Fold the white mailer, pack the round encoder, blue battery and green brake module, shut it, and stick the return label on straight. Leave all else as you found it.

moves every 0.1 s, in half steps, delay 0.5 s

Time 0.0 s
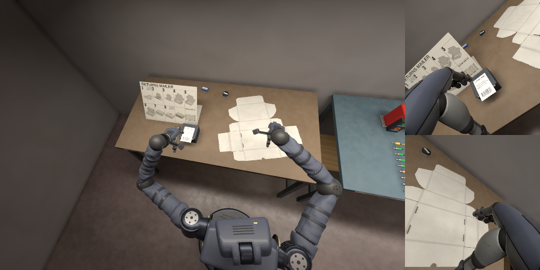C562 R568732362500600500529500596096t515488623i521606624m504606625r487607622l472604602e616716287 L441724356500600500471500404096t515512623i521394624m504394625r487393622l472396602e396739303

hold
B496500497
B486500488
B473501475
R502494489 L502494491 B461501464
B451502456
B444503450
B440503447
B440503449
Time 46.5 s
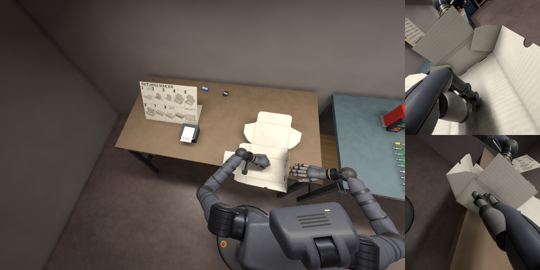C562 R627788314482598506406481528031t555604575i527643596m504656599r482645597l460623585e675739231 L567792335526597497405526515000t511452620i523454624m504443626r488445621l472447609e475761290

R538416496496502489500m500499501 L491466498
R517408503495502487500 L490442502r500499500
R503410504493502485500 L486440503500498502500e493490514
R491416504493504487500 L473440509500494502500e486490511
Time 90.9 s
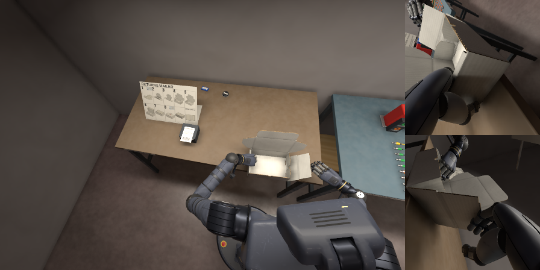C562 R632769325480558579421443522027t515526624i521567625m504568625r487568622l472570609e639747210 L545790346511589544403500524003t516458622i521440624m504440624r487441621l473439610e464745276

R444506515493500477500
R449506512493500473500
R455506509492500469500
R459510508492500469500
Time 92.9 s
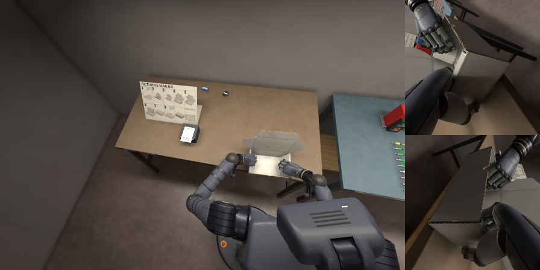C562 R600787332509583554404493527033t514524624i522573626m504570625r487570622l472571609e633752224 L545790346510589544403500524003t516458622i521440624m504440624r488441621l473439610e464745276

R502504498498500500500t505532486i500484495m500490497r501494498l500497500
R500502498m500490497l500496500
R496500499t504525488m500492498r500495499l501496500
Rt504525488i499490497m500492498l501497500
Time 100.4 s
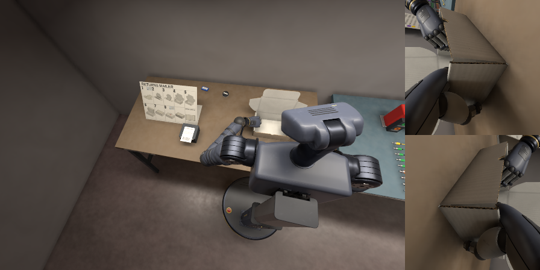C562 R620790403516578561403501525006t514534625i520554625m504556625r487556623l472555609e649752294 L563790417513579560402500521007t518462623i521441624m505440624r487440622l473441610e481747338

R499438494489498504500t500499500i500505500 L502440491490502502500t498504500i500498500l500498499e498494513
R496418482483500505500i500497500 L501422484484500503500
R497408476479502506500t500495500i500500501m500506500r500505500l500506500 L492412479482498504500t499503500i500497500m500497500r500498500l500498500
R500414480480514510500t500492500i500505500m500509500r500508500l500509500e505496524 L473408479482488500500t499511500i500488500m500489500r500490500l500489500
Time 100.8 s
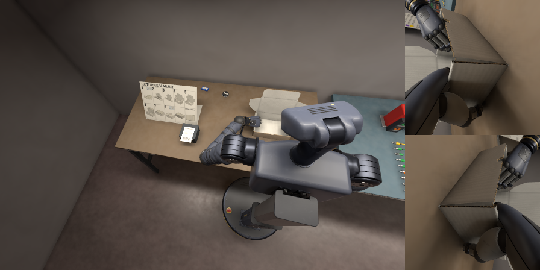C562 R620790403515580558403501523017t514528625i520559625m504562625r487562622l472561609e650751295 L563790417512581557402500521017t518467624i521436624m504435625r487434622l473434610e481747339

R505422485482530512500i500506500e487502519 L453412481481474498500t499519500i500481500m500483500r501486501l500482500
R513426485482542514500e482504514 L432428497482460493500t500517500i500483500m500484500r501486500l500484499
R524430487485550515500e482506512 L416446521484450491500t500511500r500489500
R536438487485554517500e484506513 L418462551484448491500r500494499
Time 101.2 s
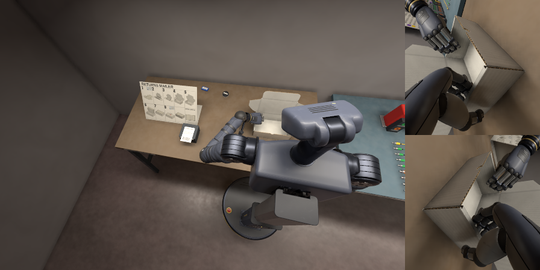C562 R620778400512586550403500522032t515524624i521573625m504569625r487570622l473571609e654750298 L563778415511586550402500522029t516475624i521432625m504431625r487430622l473428609e480745343

R548442486485554517500e489502516 L428472580484448493500
R558446486485554515500e496498519 L437476604484446493500
R568450484483554516500e500496522 L442480620486446491500
R578456482483554516500 L446484629486448491500
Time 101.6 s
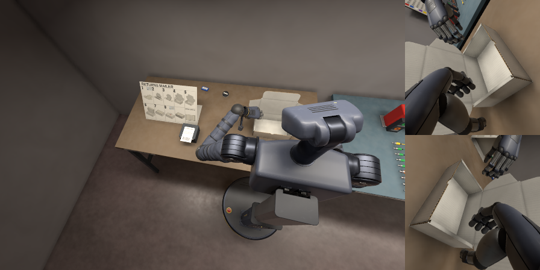C562 R622760396512593535409496541046t515517624i521577625m504578625r487578622l473580609e653750303 L553760411505592540400504503062t515491624i521414625m504415626r488416622l472410609e474742343

R584462481485554515500e531486512 L451488630486448493500
R594470479485554515500e566472495 L456494627486448493500
R596480481485550515500e582464480 L463498620488448492500
R563490487491532508500e554474483 L469504618488446492500
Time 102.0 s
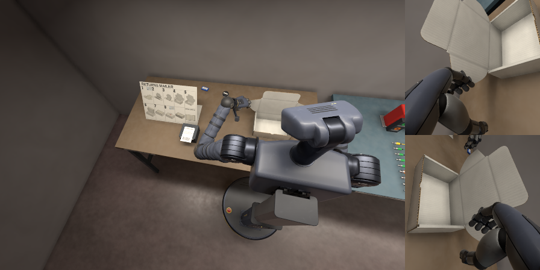C562 R631746392511597520434492575047t515516624i521578625m504578625r487578622l473580609e651750306 L536752427498596529408509463070t515496624i521411625m504411625r488411621l473409608e474740347

L473510618488448492500
R498500500 L476514613489452494500
L478518606489456494500
L489514578493468497500
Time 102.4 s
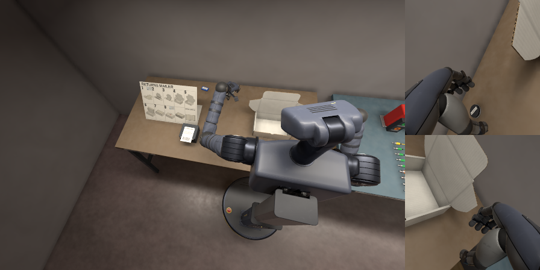C562 R650738387503600504471497596047t515516624i521578625m504578625r487578622l473580609e658747308 L524750455496599515431508429070t515496624i521411625m504411625r488410621l473409608e483736364

L499504535500484500500
L501500506
hold
hold
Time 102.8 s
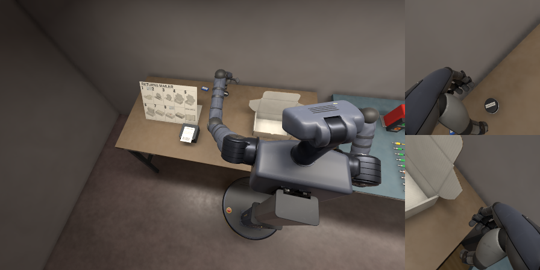C562 R658736385500600500485500599047t515516624i521578625m504578625r487578622l473580609e665744306 L518751480499600503464502407070t515496624i521411625m504411625r488410621l473409608e495725381

hold
hold
L502500498
R500500500
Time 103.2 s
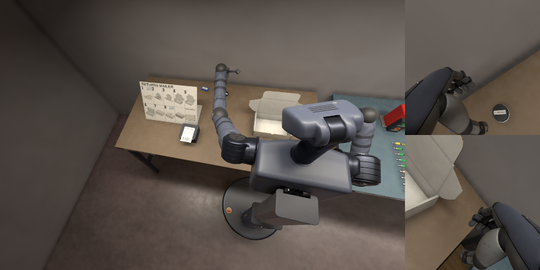C562 R658737385500600500485500599047t515516624i521578625m504578625r487578622l473580609e665744306 L517753490501600499479500402070t515496624i521411625m504411625r488410621l473408608e501717389

hold
hold
L500502500
L500502500
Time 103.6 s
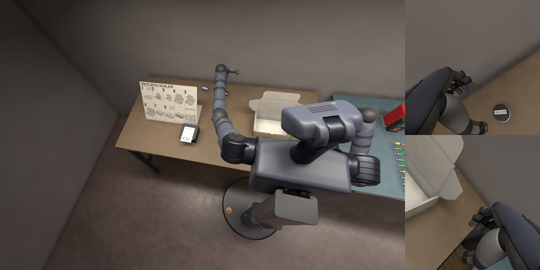C562 R657737386500600500485500599047t515516624i521578625m504578625r487578622l473580609e665744306 L516753490501600500478500402070t515496624i521411625m504411625r488410621l473408608e501718389

R500508500e500508500 L500508500e502508502
R500524500e500522500 L500522500e504522501
R500538500e500536498 L500538500e502536500
R500548500e499542494 L500550500e500542500
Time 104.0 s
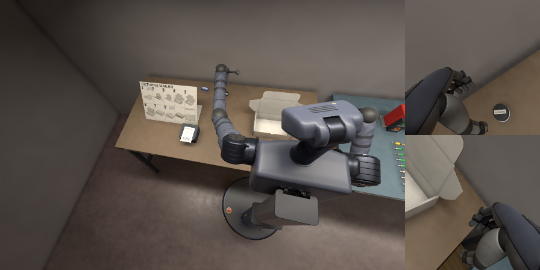C562 R657736386500600500485500599047t515516624i521578625m504578625r487578622l473580609e665744306 L517753489500600500478500402070t515496624i521411625m504411625r488410621l473408608e500718388

R500550500e499544494 L500552500e500542500
R500544500e500542500 L500542500e500540500
R500540500e500540502 L500538500e500540500
R500538500e500540502 L500538500e500540500
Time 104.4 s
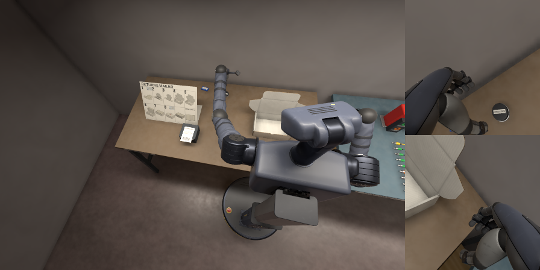C562 R657739386500600500485500599047t515516624i521578625m504578625r487578622l473580609e665746306 L516756489500600500478500402070t515496624i521411625m504411625r488410621l473408608e501720388

R500540500e500540502 L500540498e500540500
R500540500e500540500 L500540500e500540500
R500532498e503538505 L500532500e500538502
R500518498e504528509 L502518500e500528502
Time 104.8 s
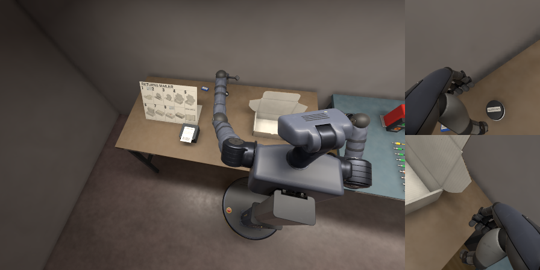C562 R657750386500600500485500599047t515516624i521578625m504578625r487578622l473580609e665755305 L516767489500600500478500402070t515496624i521411625m504411625r488410621l473408608e501730388

hold
hold
hold
hold
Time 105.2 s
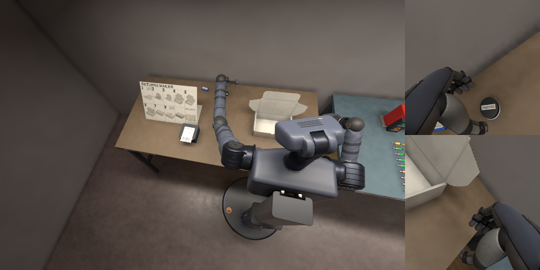C562 R657759386500600500485500599047t515516624i521578625m504578625r487578622l473580609e665764305 L516775489500600500478500402070t515496624i521411625m504411625r488410621l473408608e501739388

hold
L500522502t500497500i500502500m500501500r500502500l500502501
L502544502t501491500i500505500m500502500
L502548500498502502500t500496500i500502500m500501500
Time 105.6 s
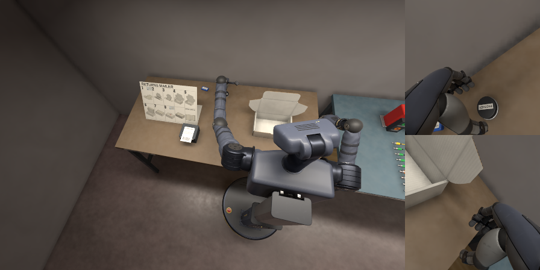C562 R657761386500600500485500599047t515516624i521578625m504578625r487578622l473580609e665768306 L517777489500600500478500402070t515496624i521411625m504411625r488410621l473408608e501742388

L502542500t500501500
L502536502500500500500
L500532500i500499500
L498518500
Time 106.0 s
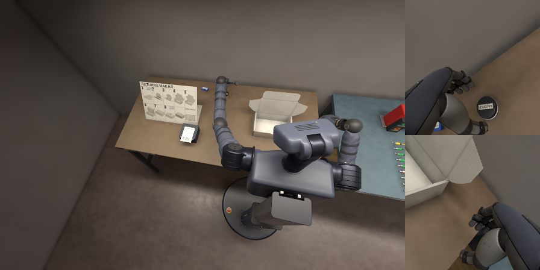C562 R657761386500600500485500599047t515516624i521578625m504578625r487578622l473580609e665768306 L517779490500600500478500402069t515495624i521411625m504411625r488411621l473409609e501743388

hold
hold
Lt500496500i500504500m500504500r500504500l500503500
Lt500489500i500512500m500512500r500512500l500511500
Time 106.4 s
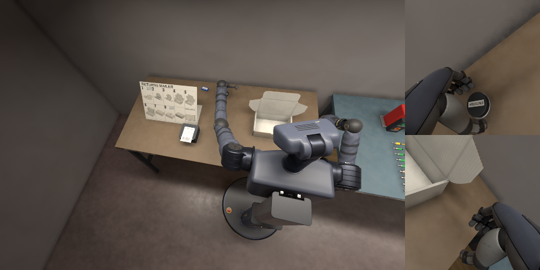C562 R657761386500600500485500599047t515516624i521578625m504578625r487578622l473580609e665768306 L517789490500600499477499403065t515493625i521413625m504413625r488412621l473410609e503743388

Lt500489500i500512500m500512500r500512500l500511500
Lt500499500i500502500m500503500r500506500l500505500
Lt501493499i500503499m500501499r500505500l500504500
Lt501482497i500508499m500504499
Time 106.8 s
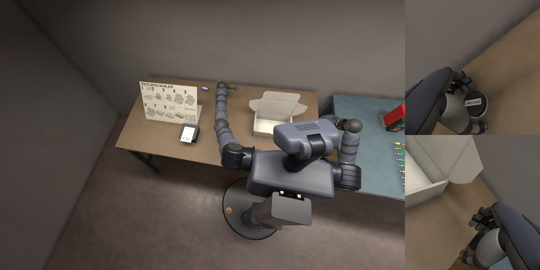C562 R657761386500600500485500599047t515516624i521578625m504578625r487578622l473580609e665768306 L517791490500600499478499403066t515493625i521413625m504413625r488412621l473411609e503744388

Lt502471493i500515497m500508498l500504500
Lm500508498
Lt502474493i499517497m500511498r500503500l500503500
hold
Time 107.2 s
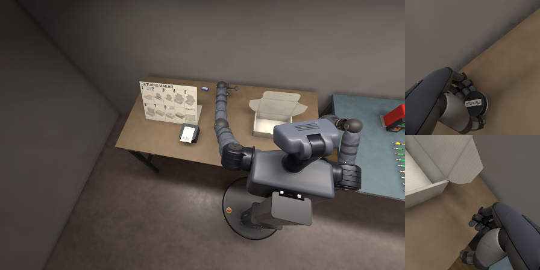C562 R657761386500600500485500599047t515516624i521578625m504578625r487578622l473580609e665768306 L517791490500600499478499403049t515486625i521422625m504422626r488424621l473421609e503744388

L500496500
L500480500
L500462500
L500454500
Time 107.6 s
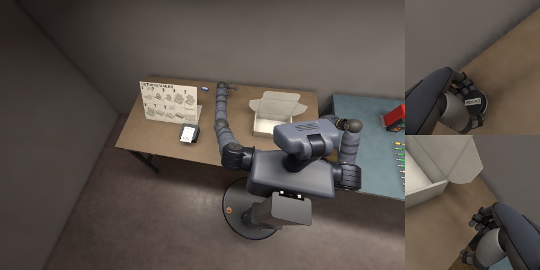C562 R657761386500600500485500599047t515516624i521578625m504578625r487578622l473580609e665768306 L517791490500600500478499403043t515480624i522423625m504422625r488427621l473425609e503744388

L500456498
L502472498
hold
hold
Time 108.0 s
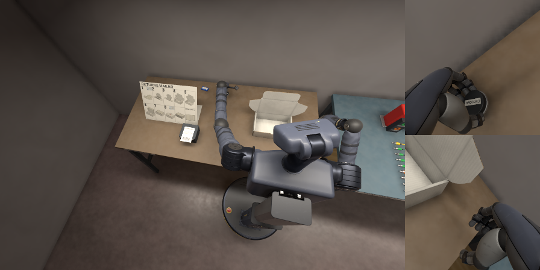C562 R657761386500600500485500599047t515516624i521578625m504578625r487578622l473580609e665768306 L517789490500600499478499403043t515480624i521423625m504423626r488430621l473427609e503744388

hold
hold
L500498500
L500496500
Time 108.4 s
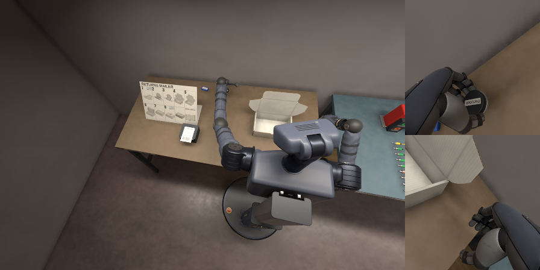C562 R657761386500600500485500599047t515516624i521578625m504578625r487578622l473580609e665768306 L517781490500600500478500403043t515480624i521423625m504422626r488430621l473427609e502743388

hold
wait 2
Le492498500
Le478494500
Le467488500
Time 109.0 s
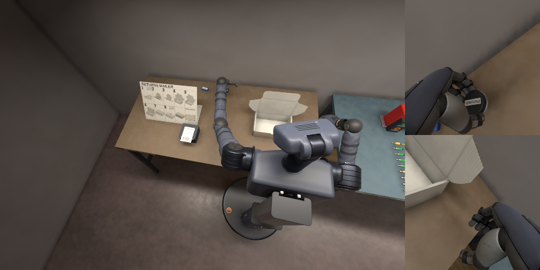C562 R657761386500600500485500599047t515516624i521578625m504578625r487578622l473580609e665768306 L517781490500600499478499403043t515480624i521423625m504422626r488430621l473427609e502742388

Le465482501
L500498500e466478503
Le468478502
Le472480502
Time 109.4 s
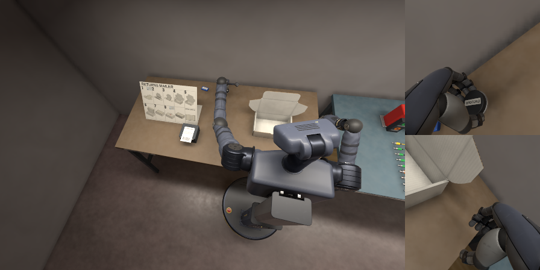C562 R657761386500600500485500599047t515516624i521578625m504578625r487578622l473580609e665768306 L517781490500600499478499403043t515480624i521423625m504422626r488430621l473427609e501742388

Le474476503
Le474474503
L500500498e478476504
L500500498e488486500
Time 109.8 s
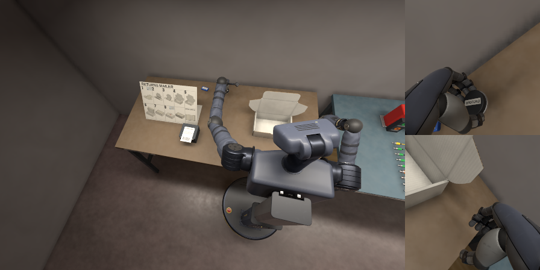C562 R657761386500600500485500599047t515516624i521578625m504578625r487578622l473580609e665768306 L517781490499600500478499402043t515480624i521423625m504422626r488430621l473427609e494739389

hold
hold
L500452500
L499414496
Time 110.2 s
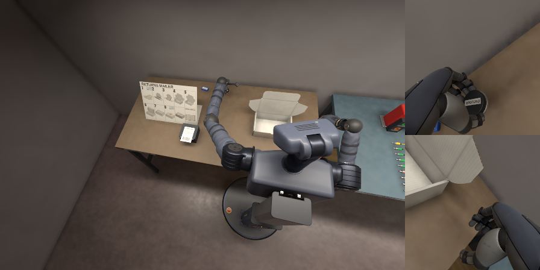C562 R657761386500600500485500599047t515516624i521578625m504578625r487578622l473580609e665768306 L517781490499600500478499402043t515480624i521423625m504423626r488430621l473427609e488733390

L496430478
L494472452
L492494418
L490496390
